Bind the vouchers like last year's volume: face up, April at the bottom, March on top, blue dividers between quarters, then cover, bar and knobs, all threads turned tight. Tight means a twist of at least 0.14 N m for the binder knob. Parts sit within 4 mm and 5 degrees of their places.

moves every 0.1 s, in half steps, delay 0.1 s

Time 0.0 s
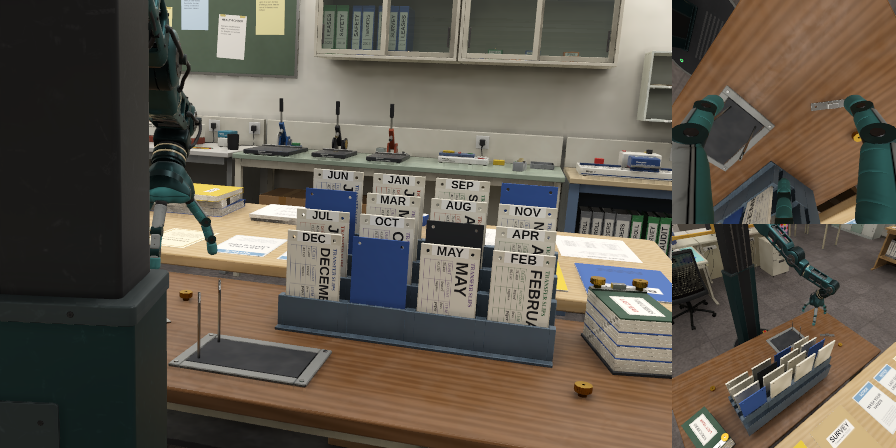C511 R424574554500600500501500600148t500416653i573542653m427542653e428491511

hold
R507500502502496499500t500506500i495497500m505497500
R518502506503490500500t500512500i490494500m510494500
R532504508504482499500t500511500i490494500m510494500
R543504512507476497500t500509500i491495500m509495500
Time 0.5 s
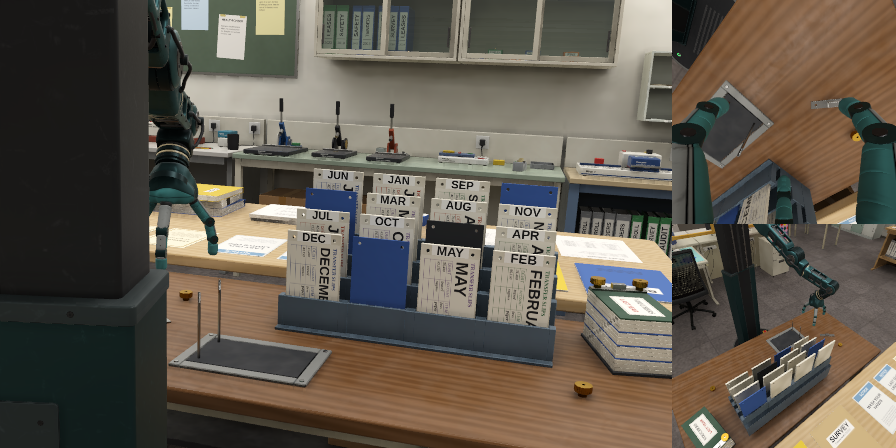C511 R427575555500600502496498600134t500424653i565538653m435538653e428492511

R555504515509470495500t500506500i491495500m509495500
R566500519510464497500t500505500i491495500m509495500
R578494520509458495500t500505500i491495500m509495500
R586488518508454494500t500507500i491495500m509495500
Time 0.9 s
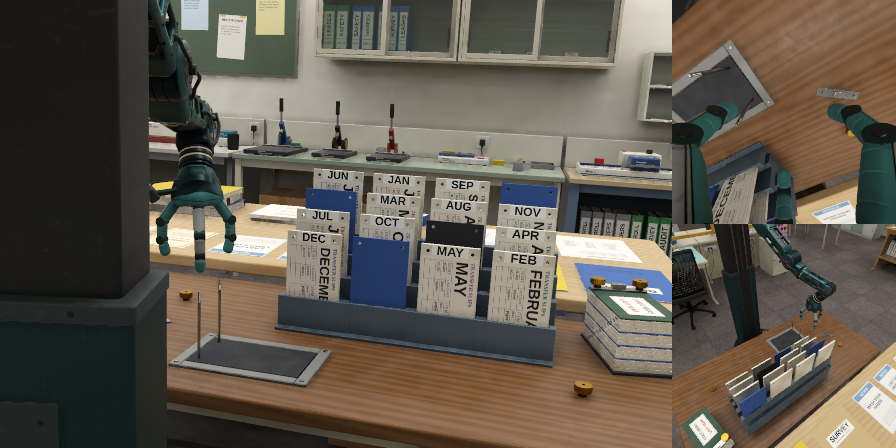C511 R439575558501600508472492596113t500433653i555532653m445532653e432495508

R590478513505450493500t500508500i490495500m509495500
R592468509505450493500t500508500i490494500m510494500
R592458500504450492500t500508500i490494500m510494500
R595452490500450490500t500508500i490494500m510494500
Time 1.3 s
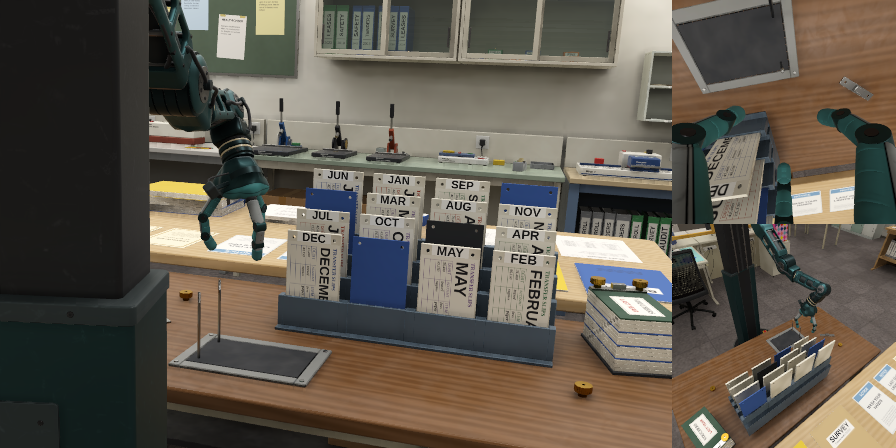C511 R459569561501599513439490579090t500442653i544525653m456526653e439500504

R600448481498450488500t500508500i490494500m510494500
R605450474497452490500t500508500i489494500m511494500
R610456471494452489500t500511500i489494500m511494500
R614460470494452489500t500512500i489493500m511493500
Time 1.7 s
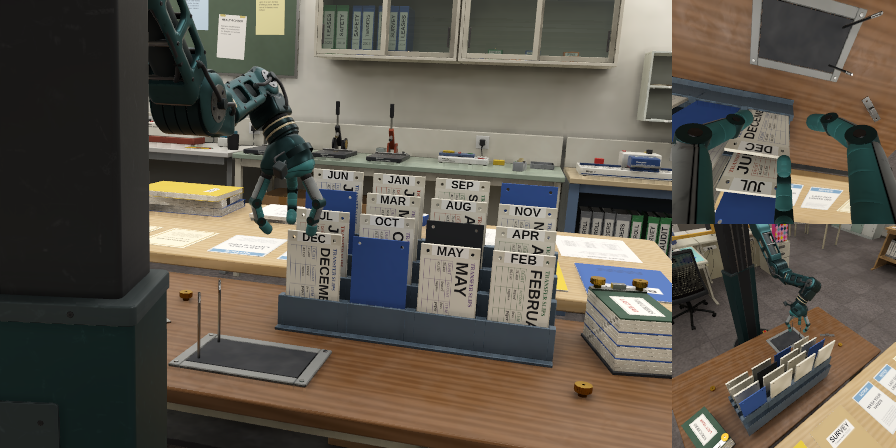C511 R481558557503599512415497552065t500452653i532519653m468519653e446506496

R616466469494454489500t500512500i489493500m511493500
R616468466494454489500t500513499i490494499m510494499
R616470466494454487500t500513499i494497499m506497499
R616472466494456487500t500513500i496498500m504498500
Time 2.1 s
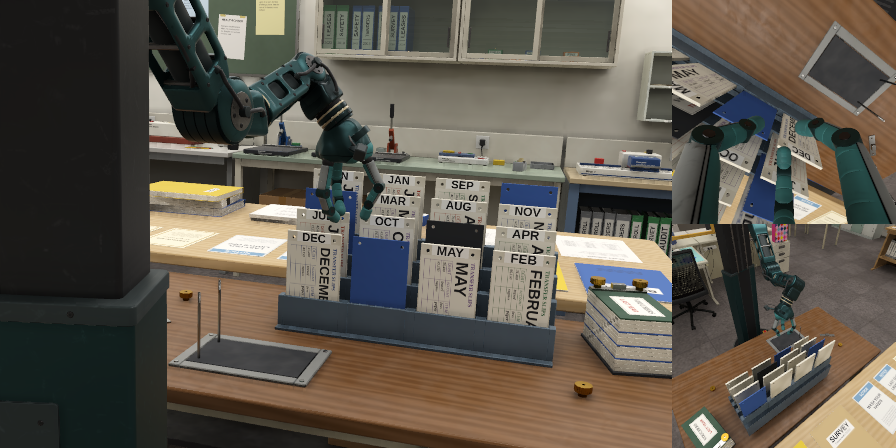C511 R506551550507599509402505520035t500467653i520511653m480511653e455508491

R616474466494456489500t500506500i499499500m501499500
R619472466494456489500t500505498i490494496m510494496
R616474466494458489500t500502500i499500500m501499500
R612478467494460489500t500505499i495497498m505497498
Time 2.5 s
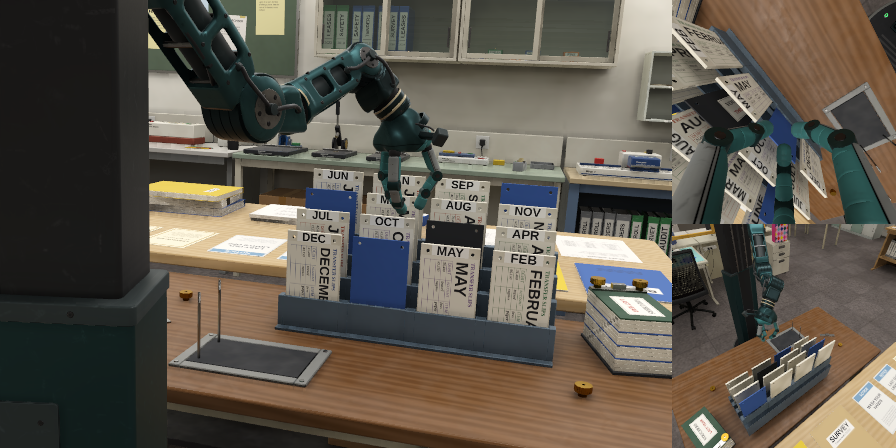C511 R532545542512599507402513487020t500477651i514508651m486508651e466507486

R600480471495462491500t500511496i490494494m510494494
R587482474497468493500t500502501i503502501m497502501
R569486478497474493500
R553488483498480494500t500495503
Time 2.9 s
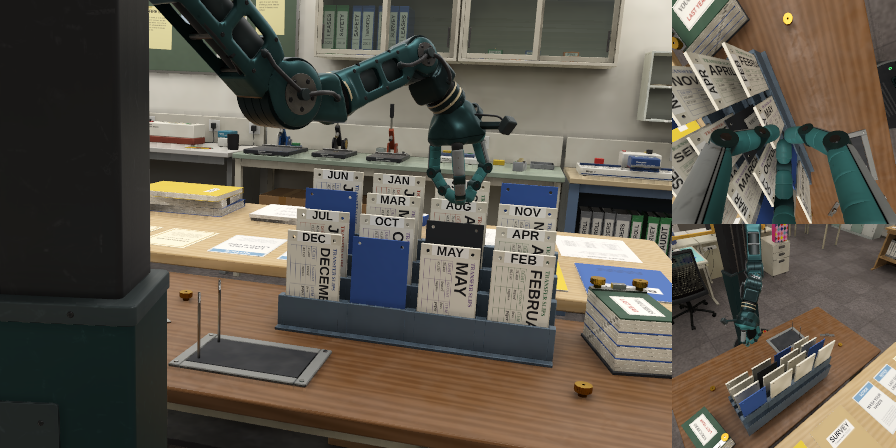C511 R553541536516598507409517462010t500484651i511506649m489506649e478502482

R534492491499488496500
R515498496500494497500
R502500499
hold
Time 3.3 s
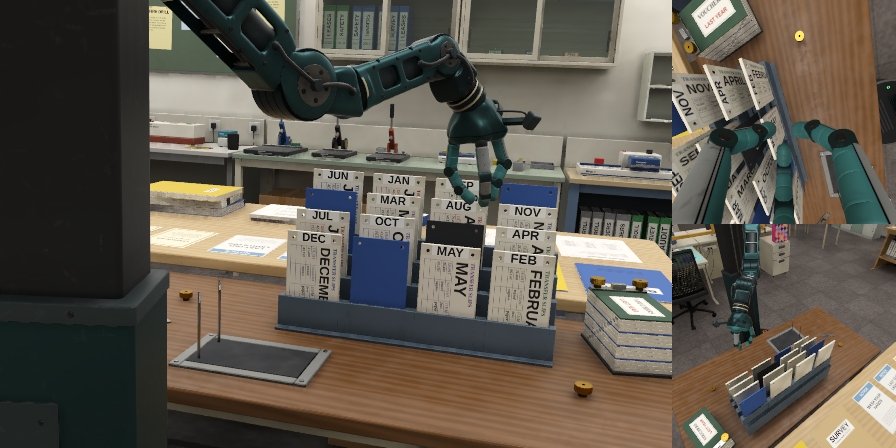C511 R559540534518598508413519454022t500480653i517510652m483510652e483499481

hold
hold
B501500499
B508500495
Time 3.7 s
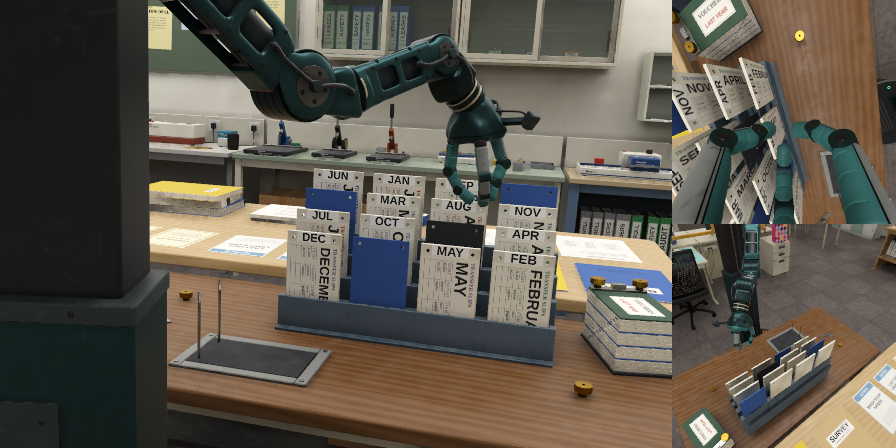C511 R559540534518598508413519454022t500480653i517510652m483510652e483499481

B521500488
B535499480
B547499473
R503506510 B555499469
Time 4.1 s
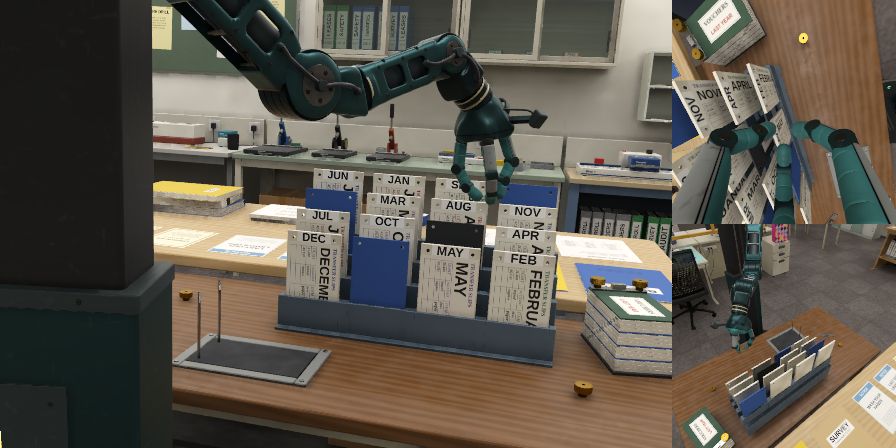C511 R564539538518598508411520458022t500480653i517510652m483510652e485499487

B561498466
B562498464
B560498466
B555498469
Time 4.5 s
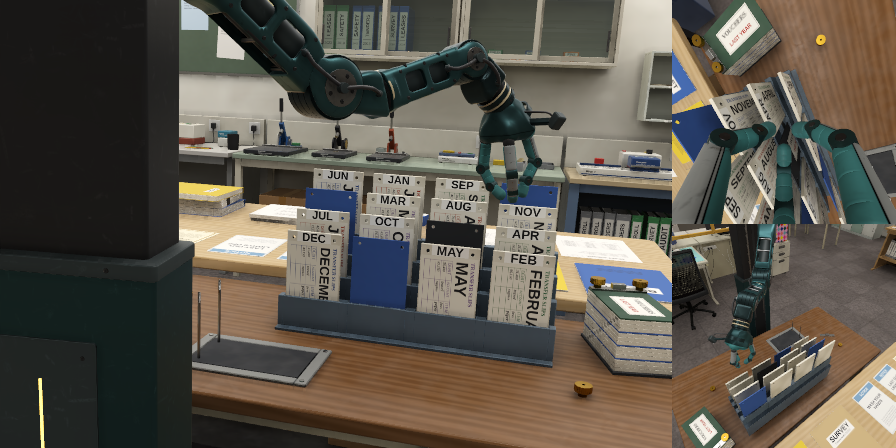C511 R577540551519598505408519467023t500480653i517510652m483510652e493499506

B547499473
B536499481
R497498497 B523500488
R496496495
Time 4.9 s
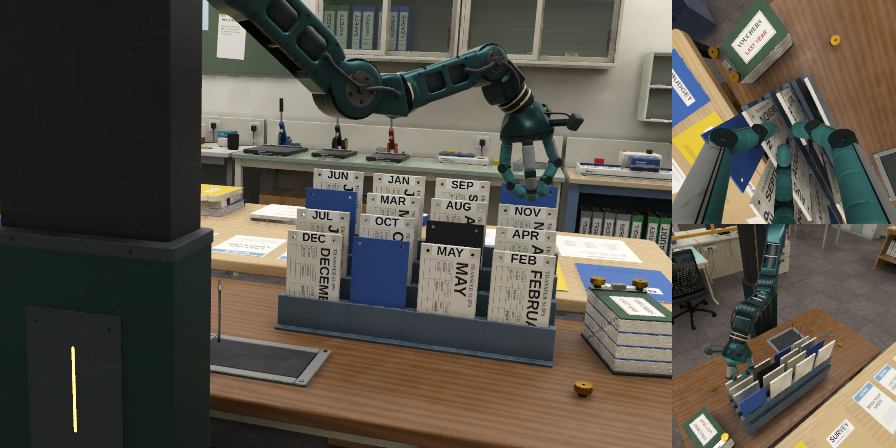C511 R587540559519598503405519474023t500480653i517510652m483510652e501499522

hold
hold
hold
hold
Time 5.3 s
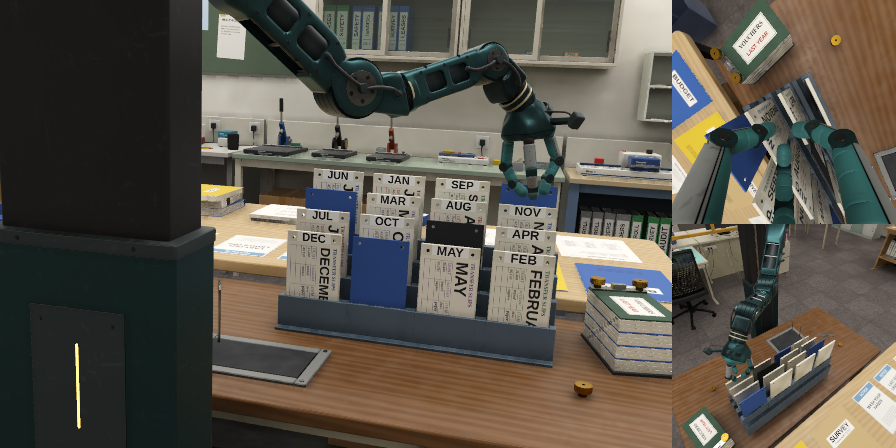C511 R587539558519598504405520474023t500480653i517510652m483510652e501499524

hold
hold
hold
hold
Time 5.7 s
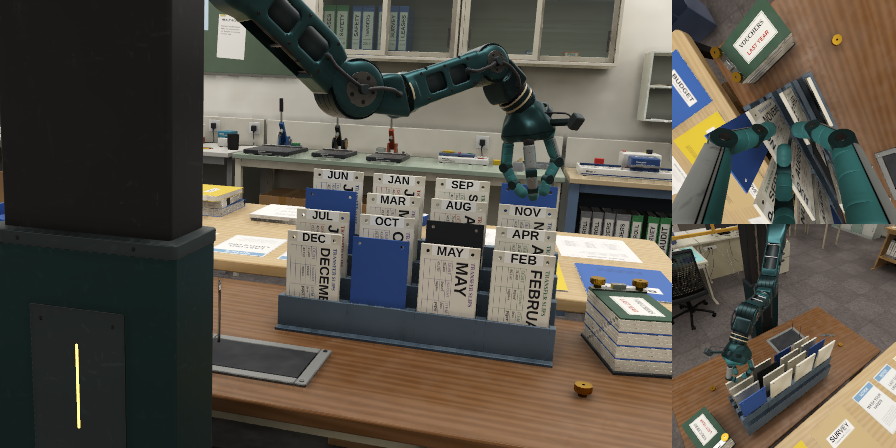C511 R588540560519598504405519474023t500480653i517510652m483510652e501499524

hold
R500502500
R500512503e500512500
R500528503e500526500
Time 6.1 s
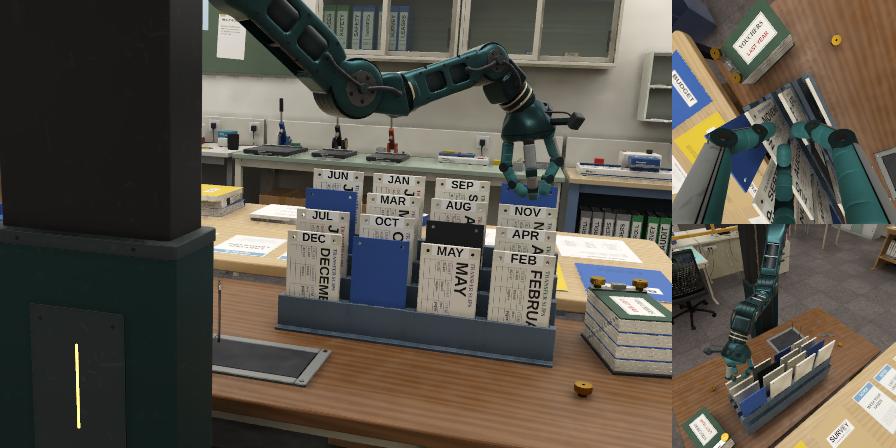C511 R587540559519598504405520474023t500480653i517510652m483510652e501499523

R500536500e500536500
R502530499e500532500
R500514500e500518500
R500502500
